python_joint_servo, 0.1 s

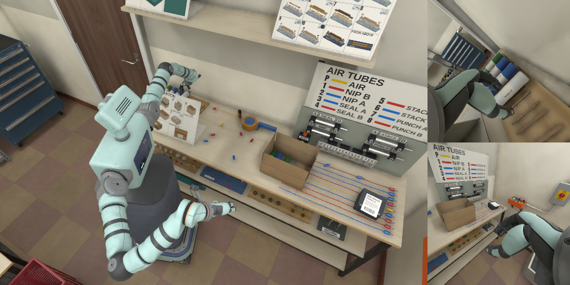R joints 59 77 -25 107 116 -80 78, 495 -231 431, 0 57 -82, 100 0 0, 32, tips 13 17 105, 18 62 106, 4 62 105. L joints 21 105 -86 63 130 -67 139, 74 789 110, 7 -3 -100, 92 -39 7, 48, tips 13 -9 104, 18 -69 105, 4 -69 105. Torso joints 319. Base. Camera 558 -658 1323, -13 62 -77, 99 16 -4
right.servo_j([1.031, 1.352, -0.428, 1.863, 2.020, -1.396, 1.364])
right.gripper.move(0.032)
right.move_thumb(0.013, 0.017, 0.105)
right.move_index(0.018, 0.062, 0.106)
right.move_middle(0.004, 0.062, 0.105)
left.servo_j([0.364, 1.833, -1.501, 1.099, 2.265, -1.177, 2.419])
left.gripper.move(0.048)
left.move_thumb(0.013, -0.009, 0.104)
left.move_index(0.018, -0.069, 0.105)
left.move_middle(0.004, -0.069, 0.105)
torso.move(0.319)
base.move(0.000, 0.000, 0.000)

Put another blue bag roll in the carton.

right.servo_j([1.030, 1.348, -0.429, 1.854, 2.020, -1.396, 1.356])
right.move_thumb(0.013, 0.017, 0.104)
left.servo_j([0.369, 1.835, -1.499, 1.105, 2.259, -1.183, 2.429])
left.move_index(0.017, -0.069, 0.105)
base.move(-0.045, 0.016, -0.002)
